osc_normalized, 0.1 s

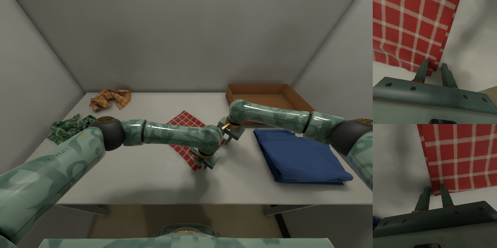R 511 -195 15, -2 8 -100, 67 74 5, 26. L 386 -69 20, 6 1 -100, -67 -74 -4, 33. Base. Head 0 49. Camera 152 0 553, 66 0 -75, 0 -100 0

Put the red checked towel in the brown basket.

[0.000, 0.000, 0.000, 0.000, 0.000, 0.000, 0.53, -0.001, 0.007, 0.003, 0.000, 0.000, 0.000, 0.40, 0.000, 0.000, 0.000, 0.000, 0.000]
